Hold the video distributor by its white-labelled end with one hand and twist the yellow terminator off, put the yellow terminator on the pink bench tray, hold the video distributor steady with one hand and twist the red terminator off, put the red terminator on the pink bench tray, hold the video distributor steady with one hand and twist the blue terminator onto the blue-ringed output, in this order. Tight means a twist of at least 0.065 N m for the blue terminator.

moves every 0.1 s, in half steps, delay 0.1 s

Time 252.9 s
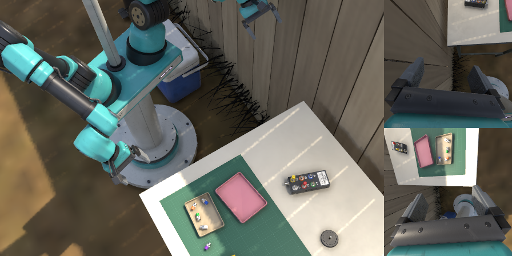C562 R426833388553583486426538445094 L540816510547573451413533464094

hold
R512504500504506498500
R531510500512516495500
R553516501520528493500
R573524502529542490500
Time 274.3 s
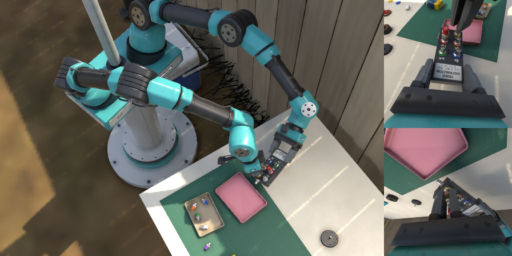C562 R526872399527595487488517598010 L546879414451548427430529565060

R500502500497492501500
R501504498496490502500
hold
hold
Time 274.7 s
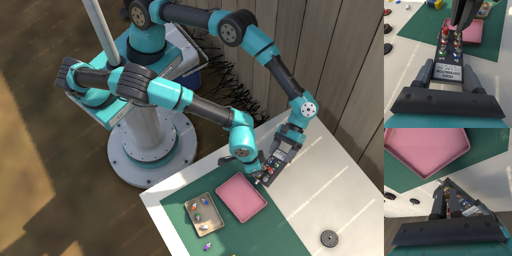C562 R526872399527595487483518597011 L546879414452548427430529565060

R499498502
R499496502
R499496502
R499494502 L500500500499500502500
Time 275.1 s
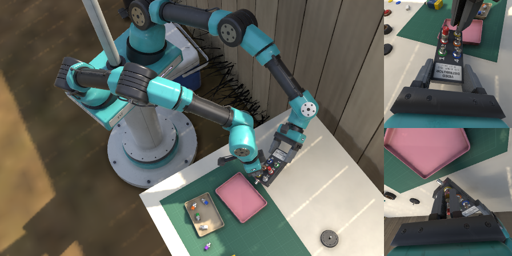C562 R526872399527595486483519597010 L546879414451548427430529565060

R499492502
R497490501
R496488502
R500500500500500500500 L500500500500500500500
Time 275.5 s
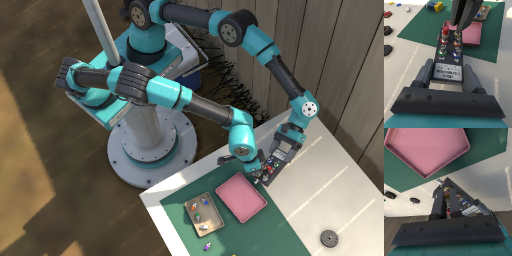C562 R526871399527595486483519597010 L546878414450546426430528565060

hold
hold
hold
hold
hold
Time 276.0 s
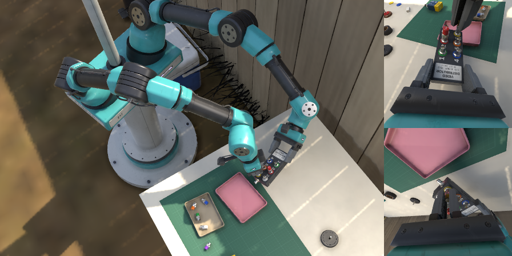C562 R526871399527595486483519597009 L546879414451546427430528565060

R500500500500498500500
R502504501500494500500
R503508499499490502500
R503510499497490501500
hold
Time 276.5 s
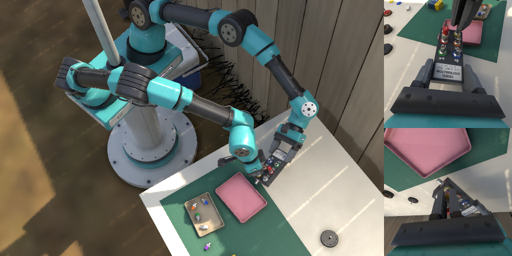C562 R526872399527595487479519596010 L546879414452547426429528565060

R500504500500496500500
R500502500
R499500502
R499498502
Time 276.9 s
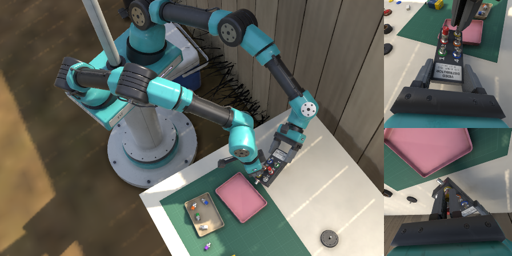C562 R526872399527595487478519596010 L546879414452548427429528565060

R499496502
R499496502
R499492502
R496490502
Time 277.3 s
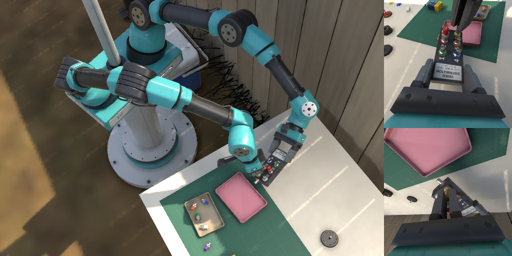C562 R526871399527595487478519596010 L546878414451546427430528565060

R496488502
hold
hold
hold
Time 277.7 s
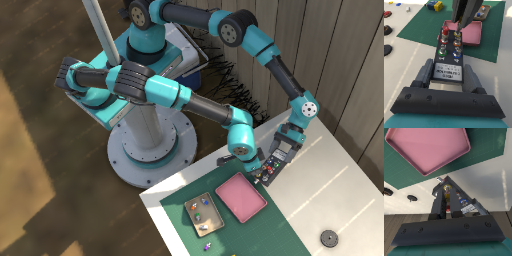C562 R525869399527595487477519595012 L546879414451547427430528565060

R497488501
R491478499500502500500
R482482483502514504500
R477498465508526507500
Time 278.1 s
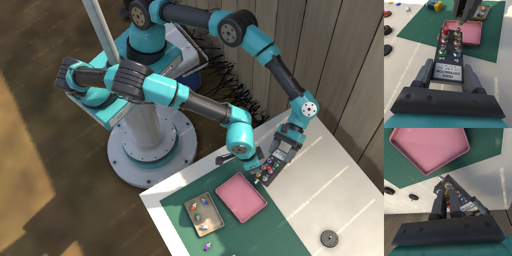C562 R524866399527595487479519596010 L546879414451547427430528565060

R475516455514540508500
R476530451516554512500
R477538449517562515500
R479538450517562515500
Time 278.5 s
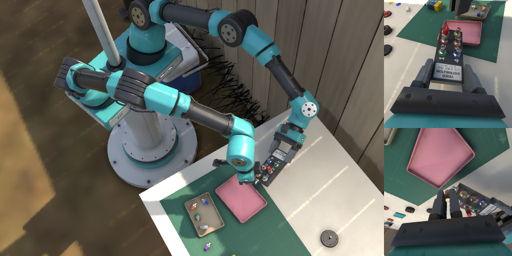C562 R519870389515598490511508599010 L546879414451547427430528565060

R479542453515560514500
R481546458513554513500
R487544471510540511500
R492540482508528507500
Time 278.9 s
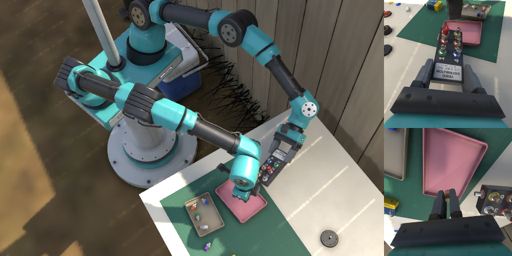C562 R515880379503600498551501586010 L546879414451547427430528565060

R498530492502514504500
R499524497
R500512500500500500500
hold
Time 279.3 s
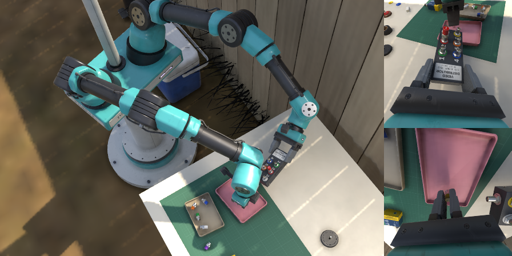C562 R514886378500600500559500581010 L546879414451547427430528565060

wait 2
R499502502
R499506502
R500510500
R501512498
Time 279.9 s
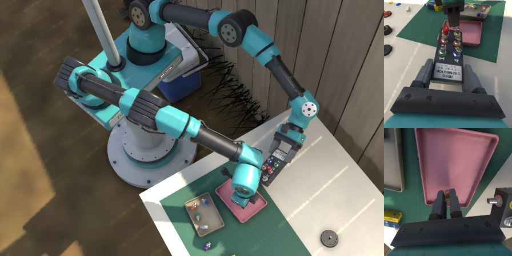C562 R514887378500600500559500581010 L546879414451547427430528565060

R500512500
R500510500
R500508500
R500506500
